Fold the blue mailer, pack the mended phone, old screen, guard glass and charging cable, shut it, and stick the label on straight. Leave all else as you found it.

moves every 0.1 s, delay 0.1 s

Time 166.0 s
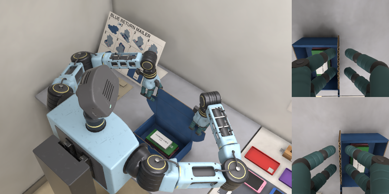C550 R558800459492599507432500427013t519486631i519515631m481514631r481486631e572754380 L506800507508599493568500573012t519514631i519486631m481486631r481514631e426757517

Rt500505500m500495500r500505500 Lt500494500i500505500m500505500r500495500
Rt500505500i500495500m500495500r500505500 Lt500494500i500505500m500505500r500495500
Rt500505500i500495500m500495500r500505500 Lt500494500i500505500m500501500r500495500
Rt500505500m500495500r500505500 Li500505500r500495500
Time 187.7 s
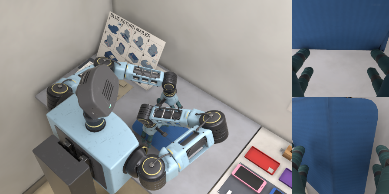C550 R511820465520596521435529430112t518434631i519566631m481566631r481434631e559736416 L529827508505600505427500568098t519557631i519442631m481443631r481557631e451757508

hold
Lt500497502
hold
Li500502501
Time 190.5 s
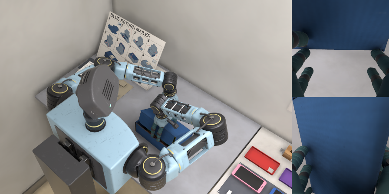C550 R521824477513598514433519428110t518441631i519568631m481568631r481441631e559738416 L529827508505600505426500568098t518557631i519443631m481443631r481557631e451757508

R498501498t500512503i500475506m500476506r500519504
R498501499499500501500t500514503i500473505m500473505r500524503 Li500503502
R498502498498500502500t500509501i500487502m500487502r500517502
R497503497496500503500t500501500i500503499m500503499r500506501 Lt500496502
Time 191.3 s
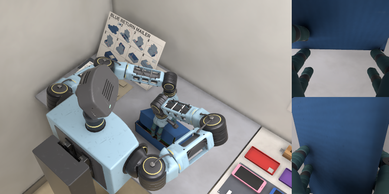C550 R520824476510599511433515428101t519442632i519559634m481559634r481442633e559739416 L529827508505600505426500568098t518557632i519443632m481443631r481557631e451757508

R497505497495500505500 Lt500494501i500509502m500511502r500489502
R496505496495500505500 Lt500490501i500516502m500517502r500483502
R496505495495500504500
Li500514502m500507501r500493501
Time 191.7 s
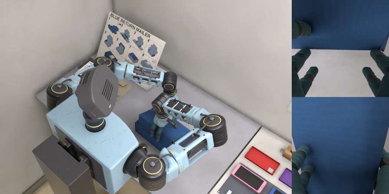C550 R520825475506600507432510427101t519442632i519560633m481560633r481442632e559740416 L529827508505600505427500568095t518556632i519445632m481457633r481544633e451757508

R497503497497500503500t500504500i500494501m500494501r500507501 Lt501493501i500510501m500500499r500500499
Rt500506501i500492502m500493502r500509502 Lt501495501i500507501m500495499r500505499
Rt500507501i500491501m500491501r500512502 Lt500497501i500504501m500493499r500507499
Rt500509501i500490501m500490501r500514502 Lt500497500i500503500m500493499r500507499
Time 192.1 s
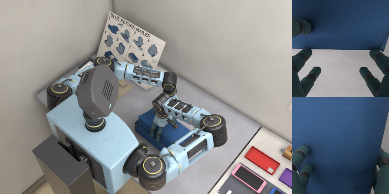C550 R519825475505600506432508427099t519441632i519556634m481556634r481441632e559741416 L529827508505600505427500568094t518556631i519446632m481455633r481545633e451757508

Rt500510502i500489502m500489502r500516503 Lt500498500i500502500m500494499r500506499
Rt500512501i500488501m500488501r500518502 Lt500499500i500501500m500493499r500506499
Rt500513502i500487501m500487501r500520502 Li500500501r500505500
Rt500514502i500487501m500487501r500522502 Lt500500501m500496500r500504500
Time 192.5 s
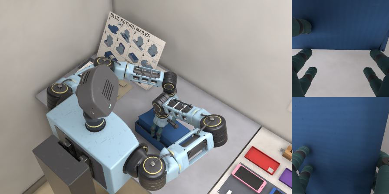C550 R520825475505600507432508427091t519443631i519550635m481550635r481443632e559741416 L529827508505600505427500568094t518556631i519446631m481448632r481552632e451757508

Rt500514502i500487501m500487501r500523502 Li500499500m500497500r500503500
Rt500513502i500490501m500490501r500521502
Rt500510501i500495500m500495500r500516502
Rt500507501i500501500m500501500r500511502
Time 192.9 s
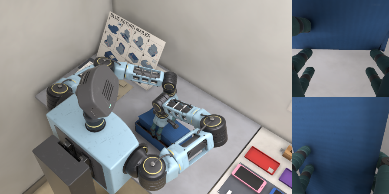C550 R519825475506600507432509427087t519444632i519547635m481547635r481444632e559740416 L529827507505600505427500568094t518556631i519446631m481445632r481555632e451757508

R498502497t500503501i500506499m500506499r500506501 Lr500501500
R496498495496500503500t500501501i500507499m500507499r500504501 Li500498500
R493494491t500501501i500506499m500506499r500503501
R489490488495500504500t500504501i500500499m500501500r500507502
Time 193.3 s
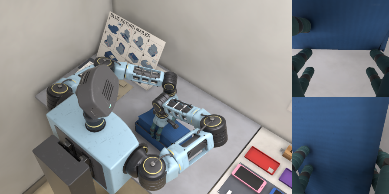C550 R519824474504600505432507427097t519442631i519555633m481555633r481442631e560740415 L529827508505600505427500568094t518556632i519446631m481445632r481555632e451757508

R485489484t500509501i500492501m500492501r500513502
R482489482496500503500t500513502i500484502m500484502r500520502
R482490481497500503500t500512501i500485501m500484501r500519501
R485493484t500504501i500493500m500493500r500510501
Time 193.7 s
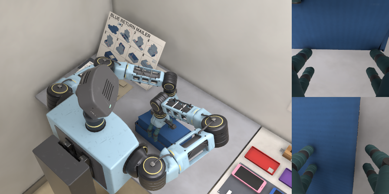C550 R514820469501600502431503427074t519453633i519544635m481544635r481454633e560739414 L529827508505600505427500568094t518556632i519446631m481445632r481555632e451757508

Rt500497500i500502499m500502499r500500499
Rt500494499i500507498m500508498r500495499
Rt500494499i500509498m500509498r500494499
Rt500495499i500508498m500508498r500494499
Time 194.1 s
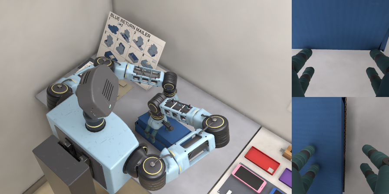C550 R512819467500600501431501427082t519449632i519547633m481547633r481452632e561739414 L529827508505600505427500568094t518556632i519446631m481445632r481555632e451757508

Rt500493499i500511498m500511498r500489499
Rr500490499
Rr500494499
hold
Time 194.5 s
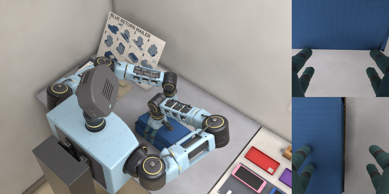C550 R512819467500600501431500427098t519442632i519557631m481557632r481442631e561739414 L529827508505600505427500568094t518556632i519446631m481445632r481555632e451757508

hold
L499500500500500500500
hold
hold
hold
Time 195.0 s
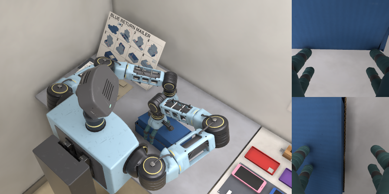C550 R512819467500600501431500427099t519442632i519557631m481558631r481442631e561739414 L529827508504600505427500568095t518556632i519445631m481445632r481555632e451757508

hold
L499502499t500499500i500501500m500501500r500499500
R500499498 L499504499501500499500i500502500m500502500r500498500
hold
Lm500501500r500499500
R499500500 L499500500500500500500i500501501
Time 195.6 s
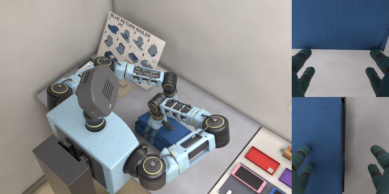C550 R512819467500600501431500427099t519442632i519557631m481558631r481442631e561739413 L529827508505600505427500568095t518556631i519445631m481446632r481554632e451757508

hold
hold
hold
L500500499
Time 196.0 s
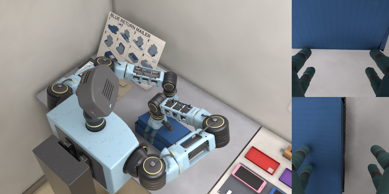C550 R512819467500600501431500427099t519442632i519557631m481558631r481442631e561739414 L528827508505600505427500568095t518556632i519445632m481446632r481554632e451757508

R500500499 Li500501500m500499500r500501500
L500503499
L499504499
R500500499 Lm500499500r500501500
L499504499t501500500i500499500
Lm500499500
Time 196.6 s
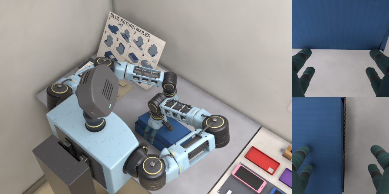C550 R512819467500600501431500427099t519442632i519557631m481558631r481442631e561739413 L529827508505600505427500568095t518556631i519445631m481445632r481555632e451757508

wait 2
R498508498499499500500
R497515497
R496520497
R497520497
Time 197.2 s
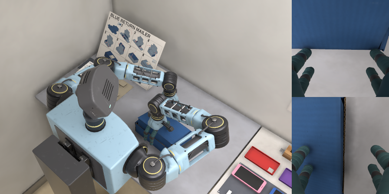C550 R512822466500600500432500427099t519442631i519558631m481558631r481442631e560741414 L529827508505600505427500568095t519556631i519445631m481445632r481555632e451757508

R498517498 L499501499
R499514498 L500498499
R499510499 L500491500
Rt500500499 L501484501
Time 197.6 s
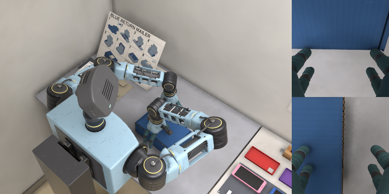C550 R511827466500600500432500427100t519442631i519558631m481558631r481442631e560743415 L529827508505600505427500568096t519556631i519444631m481445632r481555632e451757508

L501484501t500501500i500499500m500498500r500502500
hold
L500496500
R499501499499500500500
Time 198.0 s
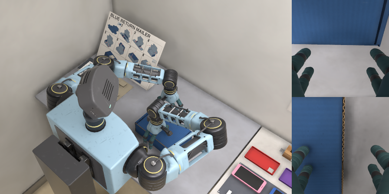C550 R511828466500600500432501427100t519442630i519558631m481558631r481441631e560743415 L529823508505600505427500568097t519557631i519443631m481443632r481557632e451755508

Rt500501501
hold
hold
hold
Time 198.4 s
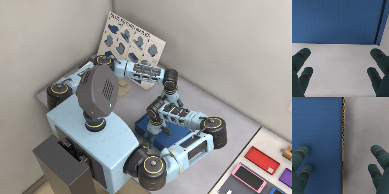C550 R511828466501600500432501427100t519442631i519558631m481558631r481441631e560743415 L529823508505600505427500568098t519557631i519443631m481443632r481557632e451755508

Rr500501501
L499499499
Rr500502501
hold
L499499499
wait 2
R500497500t500506500i500495500m500496500r500506500 L499495500t500495500i500505500m500505500r500496500
R501491501t500505500r500505500 L499490501t500489500i500511500m500511500r500490500
R503482504t500505500r500505500 L494482503502502500500t500489500i500511500
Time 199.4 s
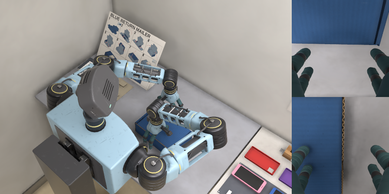C550 R511828466501600500432501427095t519445631i519556631m481556632r481443631e560743415 L529822508505600505427500568093t519554631i519445631m481445632r481555632e451755509

R506474509t500505500i500495500m500496500r500505500 L487477507504504500500t500489499i500511499m500510499r500490499
R512470516t500505500i500495500m500496500r500505500 L472475513509508501500t500489500i500511500m500510500r500490500
R519471524t500505500i500495500r500505500 L457477519512512502500t500488500i500511500m500511500r500490500
R527473531t500505500i500495500m500496500r500505500e497488502 L444481524516515503500t500488500i500512500m500512500r500489500e453481522
